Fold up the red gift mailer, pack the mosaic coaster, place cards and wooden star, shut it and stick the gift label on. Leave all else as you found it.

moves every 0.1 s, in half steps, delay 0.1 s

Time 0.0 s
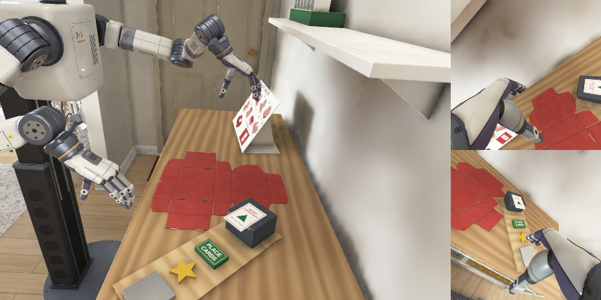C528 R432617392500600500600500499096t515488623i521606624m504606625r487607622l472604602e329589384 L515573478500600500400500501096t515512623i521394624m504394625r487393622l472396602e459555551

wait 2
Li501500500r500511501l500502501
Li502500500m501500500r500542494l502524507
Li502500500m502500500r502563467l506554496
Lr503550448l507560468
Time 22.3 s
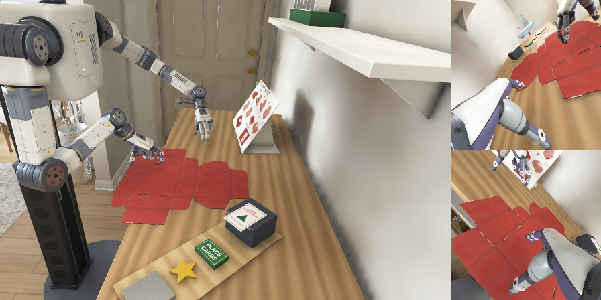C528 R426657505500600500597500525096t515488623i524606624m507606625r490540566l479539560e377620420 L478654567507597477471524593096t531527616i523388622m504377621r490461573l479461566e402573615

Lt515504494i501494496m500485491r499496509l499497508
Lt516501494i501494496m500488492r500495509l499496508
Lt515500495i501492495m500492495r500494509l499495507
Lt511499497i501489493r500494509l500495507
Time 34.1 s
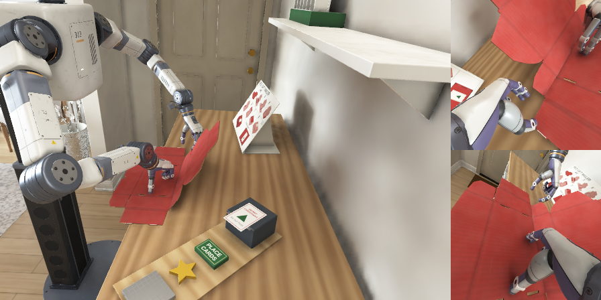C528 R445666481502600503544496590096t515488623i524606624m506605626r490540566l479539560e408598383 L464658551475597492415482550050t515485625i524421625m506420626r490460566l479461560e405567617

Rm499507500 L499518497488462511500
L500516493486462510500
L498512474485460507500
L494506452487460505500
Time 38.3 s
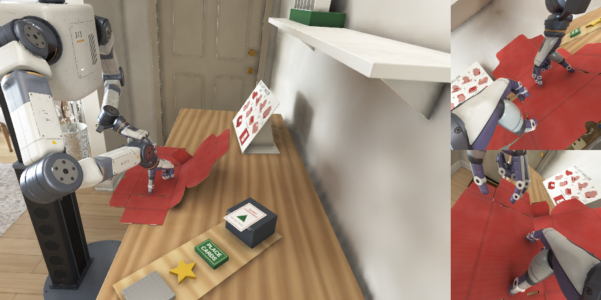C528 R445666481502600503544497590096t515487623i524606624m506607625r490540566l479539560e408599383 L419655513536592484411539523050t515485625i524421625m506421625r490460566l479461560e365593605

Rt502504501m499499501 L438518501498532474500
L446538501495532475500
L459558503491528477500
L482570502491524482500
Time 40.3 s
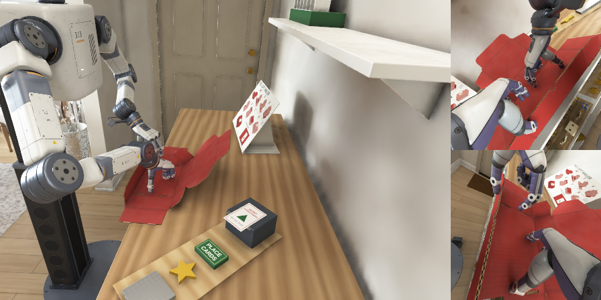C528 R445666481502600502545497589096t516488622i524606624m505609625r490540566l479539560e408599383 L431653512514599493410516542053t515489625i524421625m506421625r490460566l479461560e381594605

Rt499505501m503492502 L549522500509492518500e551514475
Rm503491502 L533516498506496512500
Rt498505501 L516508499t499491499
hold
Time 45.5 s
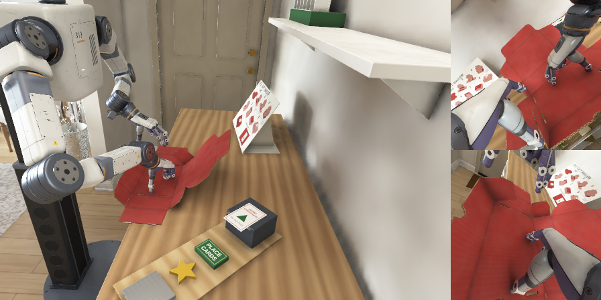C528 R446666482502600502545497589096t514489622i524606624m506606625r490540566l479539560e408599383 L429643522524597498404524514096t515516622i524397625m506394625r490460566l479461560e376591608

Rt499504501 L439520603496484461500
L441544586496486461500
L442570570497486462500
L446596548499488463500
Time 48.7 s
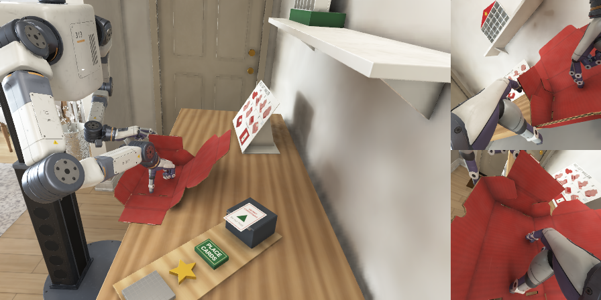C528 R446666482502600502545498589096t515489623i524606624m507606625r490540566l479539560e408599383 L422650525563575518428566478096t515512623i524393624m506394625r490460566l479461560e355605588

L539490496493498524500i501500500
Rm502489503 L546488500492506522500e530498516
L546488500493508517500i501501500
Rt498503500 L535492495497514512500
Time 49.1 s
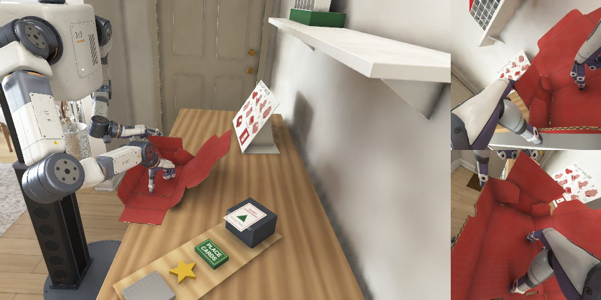C528 R446666482502600502545498589096t515489623i524606624m507606625r490540566l479539560e408599383 L428649523550584518421554471096t515513623i525392623m506394625r490460566l479461560e357607585

L526496491500526507500i500501500
Rm502490502 L515500489499536504500t501498501i499501501
L509502487499540504500
L509506484499538512500t501497501
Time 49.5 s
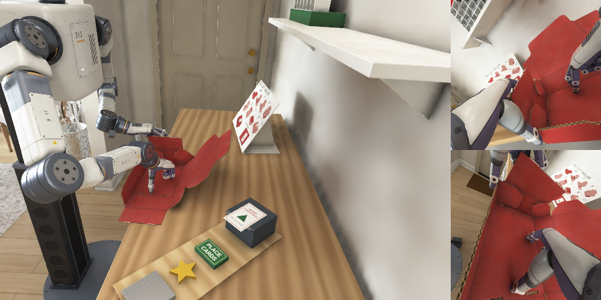C528 R446666481502600502545497589096t515489622i524606624m507607625r490540566l479539560e408599383 L433648521547588510414548483096t515514622i524393624m506394625r490460566l479461560e362604591

L511510481500536522500
L512512479500532529500t501497501i502502501
L514514480500526532500e549488521
Rt499503501 L510512485501516523500i503503501
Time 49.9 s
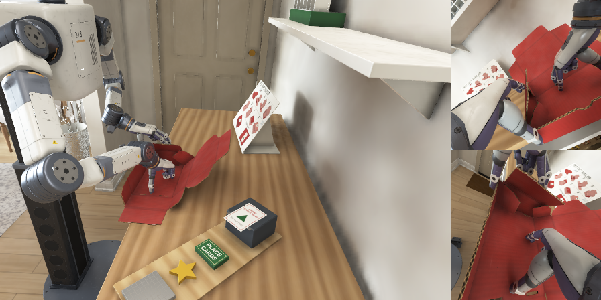C528 R446666482502600502545497589096t515489622i524606624m506606625r490540566l479539560e408599383 L433649518538593499408538504096t515513623i522393624m506394625r490460566l479461560e368600599

Lt501496501
Rm502490502
Li503501500
Lt502496501
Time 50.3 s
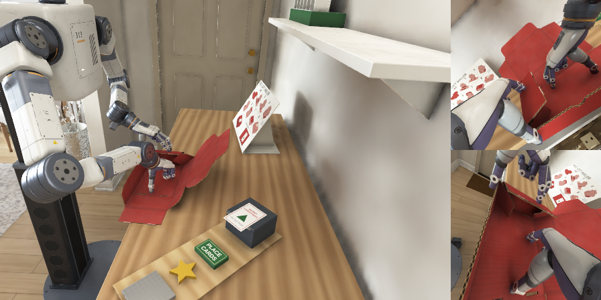C528 R446666482502600502545497589096t515489622i524606624m506606625r490540566l479539560e408599383 L434650517529596497405529511096t515513623i522394624m506393625r490460566l479461560e373599600

Li503501500
Rt499504501
Li503502501
Rm502491502 Li503503501
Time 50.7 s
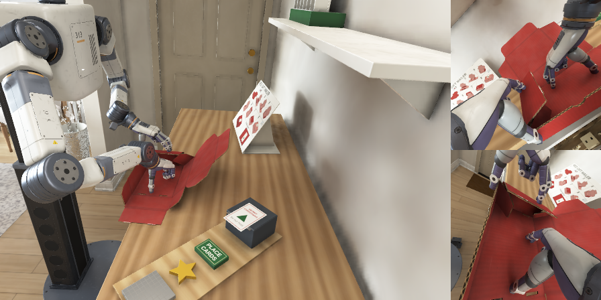C528 R446666482502600502545497589096t515489623i524606624m506606625r490540566l479539560e408599383 L434650517529596497405529511096t515512623i523394624m506393625r490460566l479461560e373599600

Li503504501
Li503505501
Lt502496501i502507502
Li502507502
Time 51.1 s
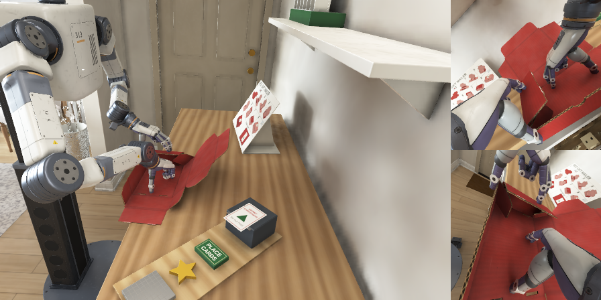C528 R446666482502600502545497589096t515489623i524606624m506606625r490540566l479539560e408599383 L434650517529596497405529511096t515513622i524395624m506393625r490460566l479461560e373599600

Li501509503
Rt500503500m502491502 Lt501496501i501510503
Li501512503
Li501512503
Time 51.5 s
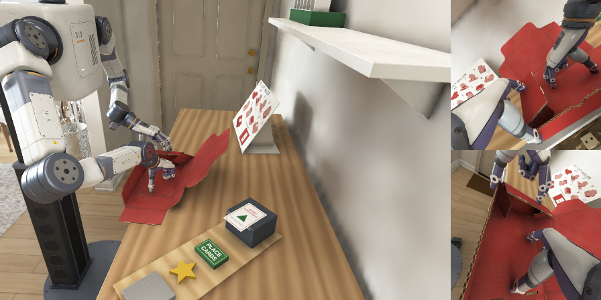C528 R446666482502600502545497589096t515489622i524606624m506606625r490540566l479539560e408599383 L434650516529596497405529511096t515512623i524396625m506393625r490460566l479461560e373599600

Rt500503501m502491502 Li501512503
Li500511502
R493516493t500517504i500492502m501488501 Li500510502
R493494493t500520502i500488501m500487500e512490496
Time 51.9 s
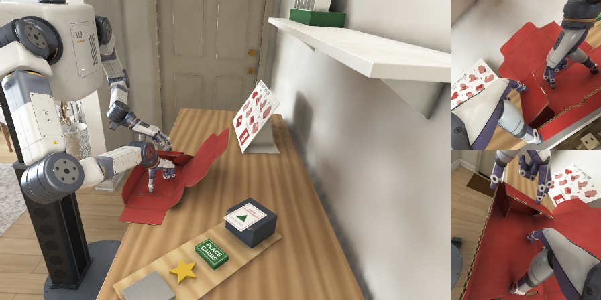C528 R446666482502600502545497589096t515489622i524606624m506606625r490540566l479539560e408599383 L434650516529596497405530511096t515512623i524400626m506393625r490460566l479461560e373599600

R495470494t500518502i500487501m500488500
R504446498498502503500t500511500i500490499m500488500 L501504498501500503500
R514432500499508502500t500508500i500489500m500488500
R536426500500520500500t500507500i500489500m500488500 Li499507501
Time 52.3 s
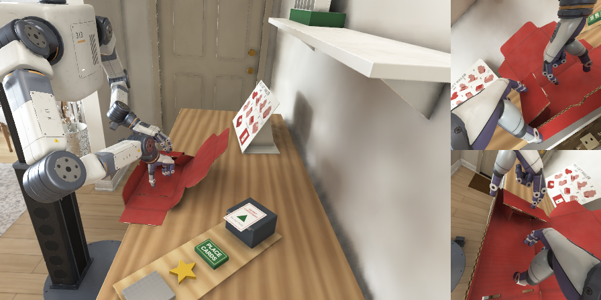C528 R445659480500600500546500589067t515508625i524589625m506591625r490540566l479539560e410597382 L434650516529596497405529511096t516511623i524402626m506393625r490460566l479461560e373599600

R556422500501532498500t500502500i500495500m500495500
R569422499502540497500t500502500i500496500m500495500
R572424498502542497500t500508499i500496500m500495499r500500499l500501499 Li500508502
R569426499501542498500t500499500i500499500m500499500r500500499l500501500 Lt499497500i500508502
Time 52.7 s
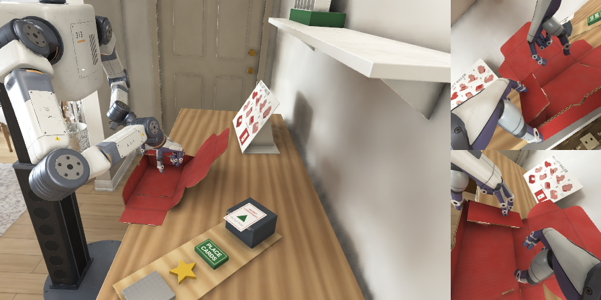C528 R456644481501600501564498577053t515513625i524581626m506581625r490540566l478539560e413596382 L434650516529596497405529511096t516511623i523402626m506393625r490460566l479461560e373599600

R569426499501540498500t500499500i500499500m500499500r499500500 Li500507501
R570424500501542498500r500500501e541498533 Li500505501
R572426498501542498500 Lt499497501
R572426498499542497500
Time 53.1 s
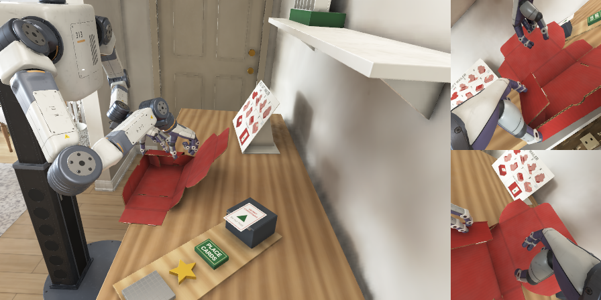C528 R469630480503600502583497556050t515514625i524579626m506579625r490540566l478540560e418596388 L434650516529596497405529511096t516510623i523402626m506393625r490460566l479461560e373599600

R569426499501540496500
R569424499501540496500 Lt499497500i501505501
R574428498502540497500 Lt499498500i501504501
R586440498501534498500
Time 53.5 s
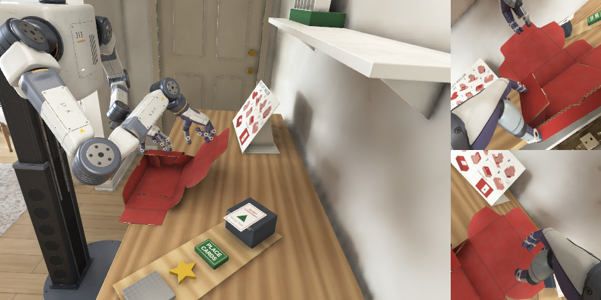C528 R483615480505600502595495531050t515514625i524579626m506579625r490540567l478540560e427595397 L434650516529596497405529511096t516510623i523402626m506393625r490460566l479461560e373599600

R596462498501528498500 Lt499497501i501504501
R601494494e539474532 Li501503500
R592528493e524482519
R569554494 Lt499497500i501502500
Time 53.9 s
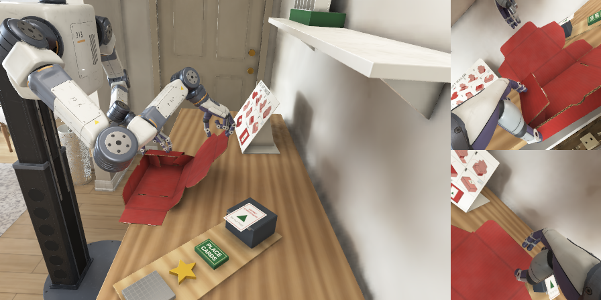C528 R502609480506600501599494516050t515514625i524579626m506579625r490540567l478540560e436591405 L434650516529596496405529511096t516510623i523402626m506393625r490460566l479461560e373599600

R538566497 Lt499498500i501504501
R496566499 Li500505502
R463548501499500497500 Li500506502
R443510502501500488500 Li500504501
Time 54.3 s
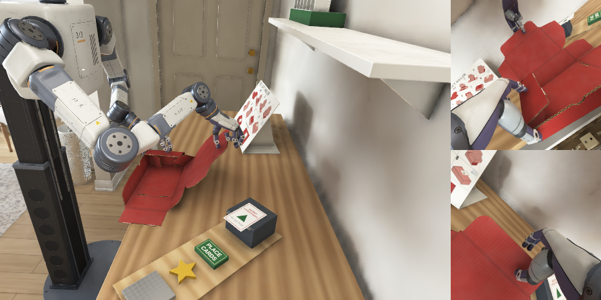C528 R507621479506600501598494516050t515514625i524579626m506579625r490540567l478540560e436592407 L434650516529596496405529511096t516509623i523401626m506393625r490460566l479461560e373599600

R437476503502500480500 Lt499498500i501503500
R434460504504500473500 Li501502500
R432462504505500472500e463518470 Li501501500
R429466505504500469500e460518470
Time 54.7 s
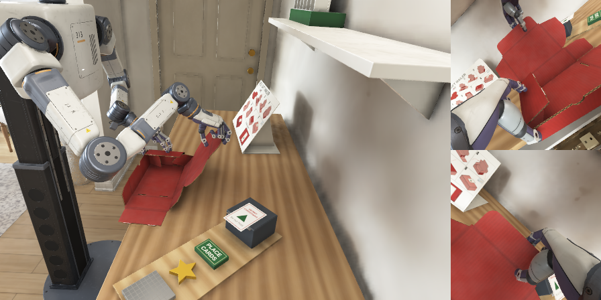C528 R495617480520598503597480516050t515514625i524579626m506579625r490540567l478540560e429596402 L434650516529596497405529511096t515509623i523401626m506393625r490460566l479461560e373599600

R427468503505500467500e456520472
R424474504505500467500e450524478 Li501503501
R423478506505500467500e448526481
R426482505505500467500e447524485 Li500504501
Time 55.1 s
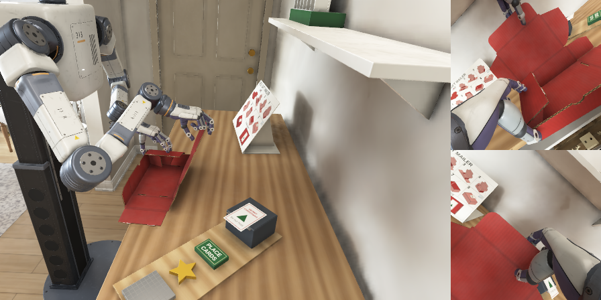C528 R482610481541591507590459514050t515514625i524579626m506579625r490540567l478540560e420600397 L434650516529596497405529511096t515508623i524400626m506393625r490460566l479461560e373599600

R428486506504500469500e449522487
R434492504502500472500
R442496504503500475500
R446498504504500476500
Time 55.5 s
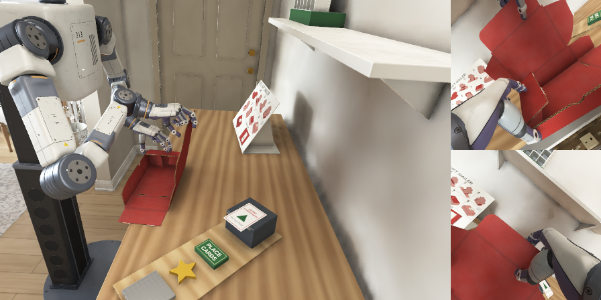C528 R469607481558581509580441513050t515514625i524579626m506579625r490540567l478540560e410605394 L434650516529596497405529511096t515508623i523400626m506393625r490460566l479461560e373599600

R453500504502500480500 L503504502501504503500
R469500503502500487500 L511508502502514511500
L517512504505522518500i501504501
L519516501506524526500
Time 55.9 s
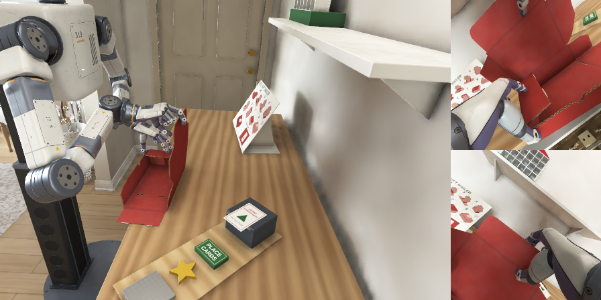C528 R461606482567573511572432511050t515514625i524579626m506579625r490540567l478540560e402607393 L435651516525597496405525517096t515508623i523401626m506393625r490460566l479461560e374598601

L514516497506518526500
L504514498504510519500
L498518499m501502502
hold
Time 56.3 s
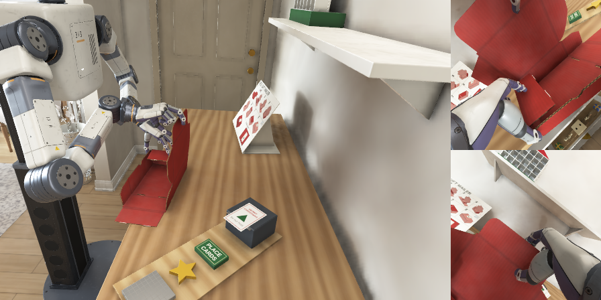C528 R461606482567573511572432511050t515514625i524579626m506579625r490540567l478540560e402607393 L437651516515599496405515527096t515508623i523401626m505392624r490460566l479461560e381595604

L498520499503502509500m502503502
hold
Lm503504502
Li502503501m503504503
Lt500500501
R506502499i501500499 Lt500499500m504504503
R508502498 L498520499t500499500i501502500m504505502
Lm504505502
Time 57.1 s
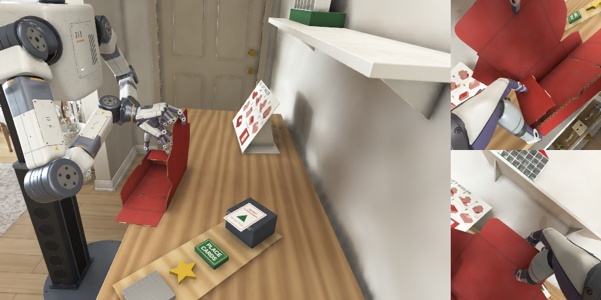C528 R461606482567573511572432511050t515514625i524579625m506579625r490540567l478540560e402607393 L437651516516599496405516527096t516509623i524402626m505392625r490460566l479461560e381595604

R506502499 Li501501500
hold
Ri499500501 Li500502500m504505502
hold
Ri499499501 Li500503501
Li500502501m505506503
Rt500499500i500499500m500502500 Li499502501
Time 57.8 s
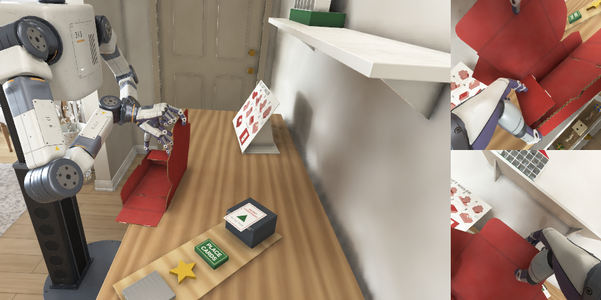C528 R461606482567573511572432511051t515514625i524580626m506579625r490540567l478540560e402607392 L437651516516599496405516527096t516509623i524402626m505393625r490460566l479461560e381595604

R511494498500500493500t500487500i500513500m500514500
R521480498502500480500t500477499i500528497m500525500e510492492
R507468500504500469500t500477498m500523500e503494492
R476462503505500467500i500512498e486502495
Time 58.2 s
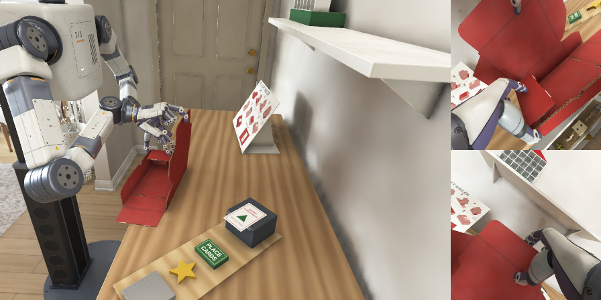C528 R463605482571569511568428511077t515502625i524595626m506593626r490540567l478540560e403607392 L437651516516599496405516527096t516509623i524402626m506393626r490460566l479461560e381595604

R434470504505500472500e462514498 Li499501500m505507502
R405486505503500478500e446520501 Li499500499
R408514503499494494500i500499501e447510488
R438540499495484511500e467490467 Li499500500
